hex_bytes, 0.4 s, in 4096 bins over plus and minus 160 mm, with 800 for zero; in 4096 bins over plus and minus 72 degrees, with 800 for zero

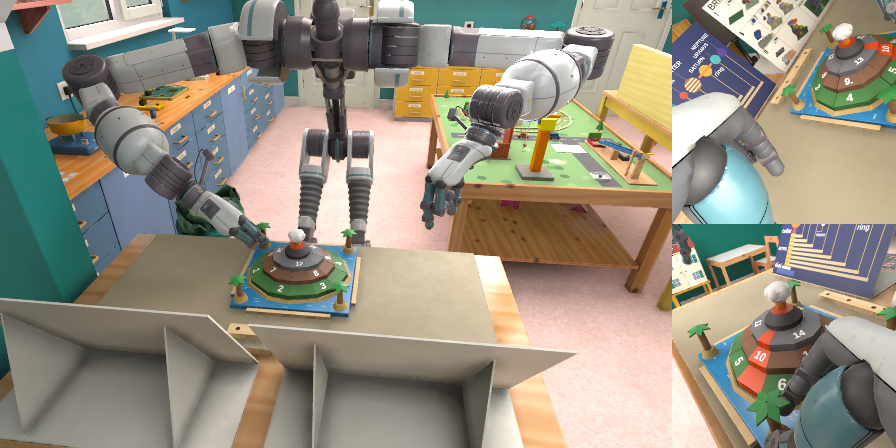R -194 586 906, 57 75 34, 50 1 -86, 6, tips 22 38 153, 24 78 155, 9 53 89. L 232 483 832, 0 100 0, 73 0 69, 40, tips 21 -16 153, 21 -99 155, 9 -55 93. Base. Camera 648, 0 52 85, 100 0 0

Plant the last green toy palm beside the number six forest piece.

7A380B692800800800FFF7F385980180678080280080D80E800800800800800800A9B800800800800800800800800800800800800
